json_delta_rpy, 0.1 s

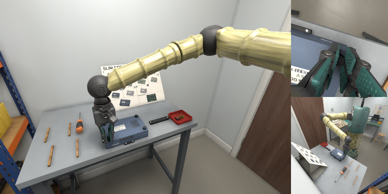R 737 -134 60, 0 0 -100, 42 91 0, 13. Base. Camera 329 110 472, 57 -70 -44, -77 -63 1

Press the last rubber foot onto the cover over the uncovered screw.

{"arm": {"position": {"x": -0.5, "y": 1.1, "z": 1.1}, "grip": 0.00}}
